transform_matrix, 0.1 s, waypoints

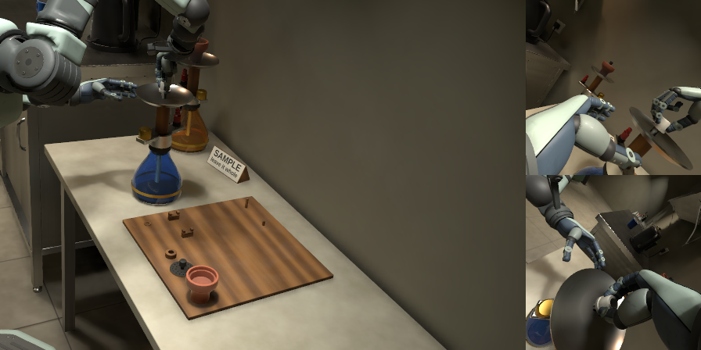R 466 -238 316, 1 0 -100, 65 76 0, 14, tips 13 25 104, 20 51 105, 4 53 105, -8 36 47. L 451 -138 270, 16 -99 -1, -99 -16 0, 76, tips 12 5 104, 18 -83 105, 3 -84 105, -10 -83 102. Base. Camera -751 -937 834, 84 28 -46, 39 -91 15
right matrix: -0.760 0.650 0.010 0.466 0.650 0.760 -0.004 -0.238 -0.010 0.003 -1.000 0.316; gripper: 0.014; thumb: 0.013 0.025 0.104; index: 0.020 0.051 0.105; middle: 0.004 0.053 0.105; ring: -0.008 0.036 0.047
left matrix: 0.003 -0.987 0.159 0.451 -0.008 -0.159 -0.987 -0.138 1.000 0.002 -0.008 0.270; gripper: 0.076; thumb: 0.012 0.005 0.104; index: 0.018 -0.083 0.105; middle: 0.003 -0.084 0.105; ring: -0.010 -0.083 0.102
base: 0.000 0.000 0.000

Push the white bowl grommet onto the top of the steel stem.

right matrix: -0.760 0.650 0.010 0.466 0.650 0.760 -0.005 -0.239 -0.011 0.003 -1.000 0.303; gripper: 0.001; thumb: 0.014 0.050 0.093; index: 0.018 0.039 0.100; middle: 0.004 0.040 0.099; ring: -0.008 0.035 0.048
left matrix: 0.001 -0.989 0.151 0.451 -0.006 -0.151 -0.988 -0.138 1.000 0.000 -0.006 0.270; gripper: 0.077; index: 0.018 -0.084 0.106; middle: 0.003 -0.084 0.106
base: 0.000 0.000 0.001
